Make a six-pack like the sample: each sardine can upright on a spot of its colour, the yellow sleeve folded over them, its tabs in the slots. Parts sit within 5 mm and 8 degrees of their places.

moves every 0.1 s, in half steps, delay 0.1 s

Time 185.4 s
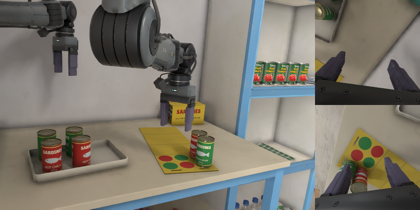C512 R513555443500600500414500552072e485492358 L415525493500600500427500568094e366482419

R392502503
R392500503
R393500501
R393502501
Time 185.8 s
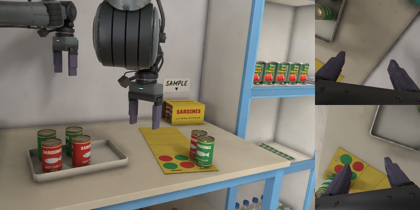C512 R488555444500600500414500552072e487491355 L415525493500600500427500568094e366482419

R392502503
R392500503
R392500503
R392500503
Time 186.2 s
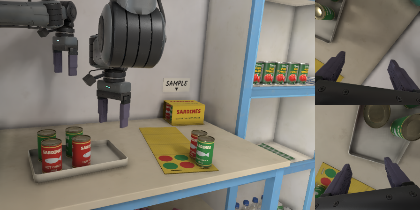C512 R465556444500600500414500552072e487492360 L415525493500600500427500568094e366482419

R395500502
R407500502
R423500502
R456498502
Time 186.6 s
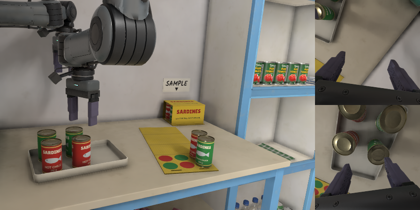C512 R442556445500600500414500552072e482491368 L414525493500600500427500568094e366481419

hold
hold
hold
R498528500
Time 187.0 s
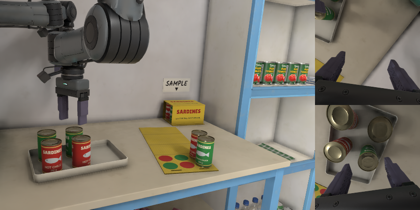C512 R436555445500600500414500552072e479491370 L415525493500600500427500568094e366482419

R500554500
R499554498
R500544500
R500526500
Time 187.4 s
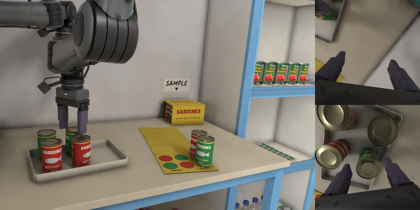C512 R436564445500600500414500551072e475491368 L414525493500600500427500568094e366482419

hold
hold
R500500500500500500472
hold
hold
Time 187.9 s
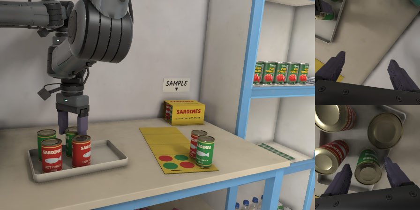C512 R436568445500600500414500552072e473491368 L415525493500600500427500568094e366482419

hold
hold
hold
hold
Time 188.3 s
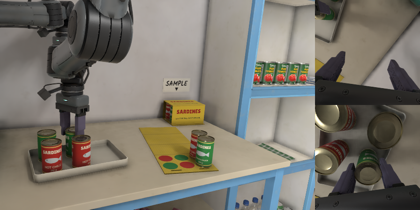C512 R436568445500600500414500551052e473490368 L415525493500600500427500568094e366482419

hold
R502466500500500500490
R506432501
R530422503
R559436504
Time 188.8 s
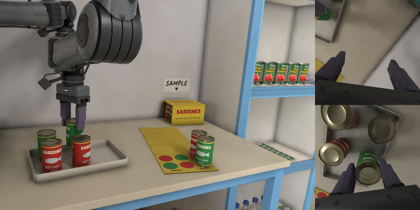C512 R437558445500600500414500551052e477491368 L414525493500600500427500568094e366482419

R585464504
R599492507
R601504506
R603504506
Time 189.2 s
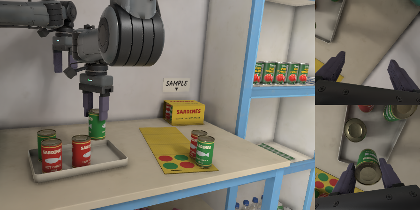C512 R456552446499600500414500552052e486492365 L415525493500600500427500568094e366482419

R605506507
R605506509
R603504506
R603504506
